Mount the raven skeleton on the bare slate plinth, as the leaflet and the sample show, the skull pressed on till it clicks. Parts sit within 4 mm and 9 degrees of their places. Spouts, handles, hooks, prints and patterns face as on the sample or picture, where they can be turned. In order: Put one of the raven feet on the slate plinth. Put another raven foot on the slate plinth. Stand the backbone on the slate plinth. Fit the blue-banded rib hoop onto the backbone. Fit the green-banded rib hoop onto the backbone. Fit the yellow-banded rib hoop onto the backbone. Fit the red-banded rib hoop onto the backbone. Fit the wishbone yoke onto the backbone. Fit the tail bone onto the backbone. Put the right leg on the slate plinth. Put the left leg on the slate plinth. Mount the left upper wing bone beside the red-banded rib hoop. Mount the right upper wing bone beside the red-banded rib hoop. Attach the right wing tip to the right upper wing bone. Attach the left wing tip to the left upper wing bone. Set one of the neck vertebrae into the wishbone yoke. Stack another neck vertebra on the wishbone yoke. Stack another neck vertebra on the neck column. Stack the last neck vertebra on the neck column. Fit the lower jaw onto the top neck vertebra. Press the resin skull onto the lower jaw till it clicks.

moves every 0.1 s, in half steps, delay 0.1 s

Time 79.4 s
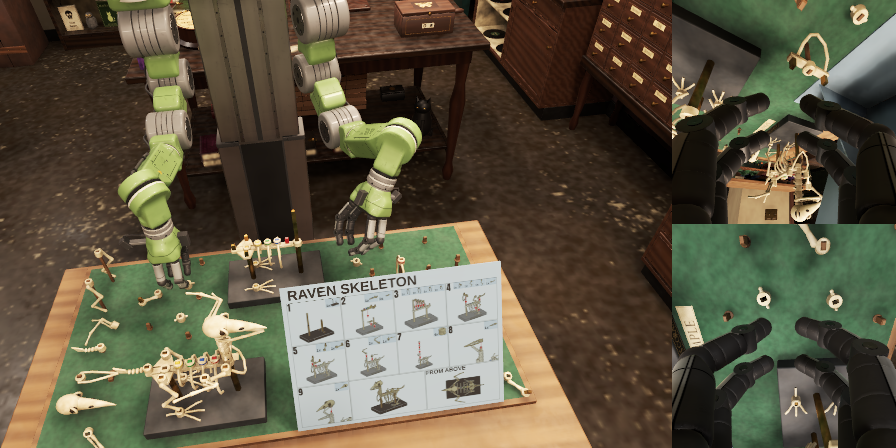C544 R397715431500600500488500599019t518483647i518517647m482517647r482482646e387664506 L500701439460586468562500422024t518520646i518480647m482480646r482520646e492676523

L591544519498502504500
L583540517
L561528512498500501500
L539518509
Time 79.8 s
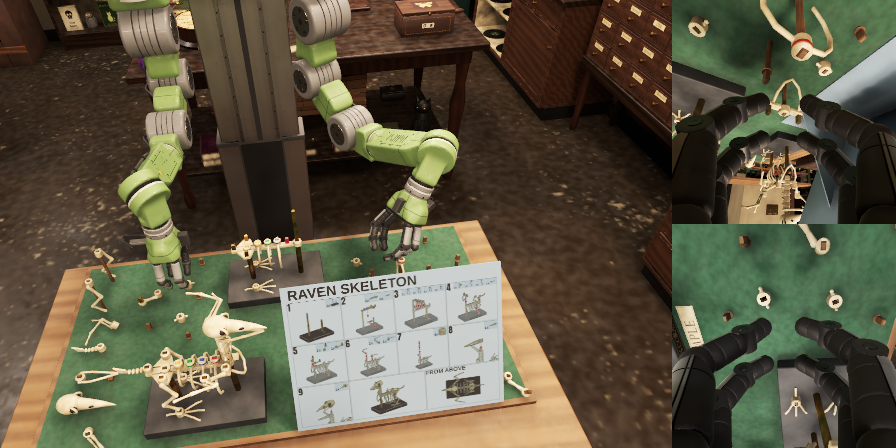C544 R397715431500600500488500599019t518483647i518517647m482517647r482482646e387664506 L519710443457584467561501421024t518520646i518480647m482480646r482520646e499676522

L518508506499500498500
hold
hold
hold
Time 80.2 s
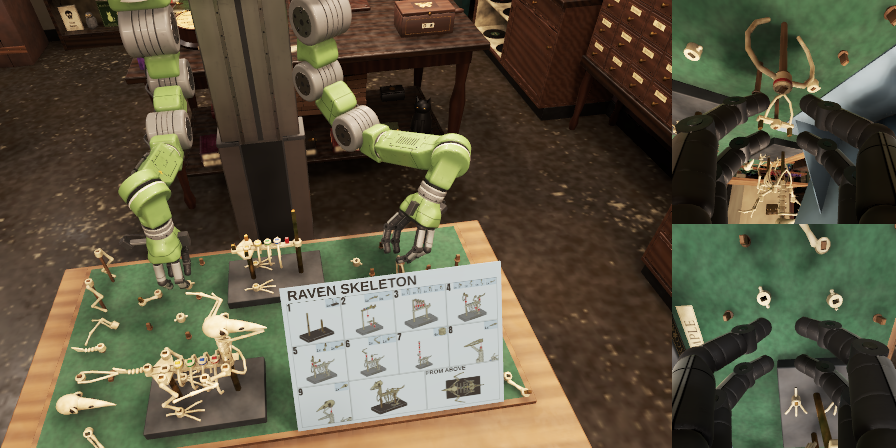C544 R397715431499600500488500599019t518483647i518517647m482517647r482482646e387664506 L524713444457584467561500421024t518520646i518480647m482480646r482520646e501676521

hold
hold
hold
L497498502
hold
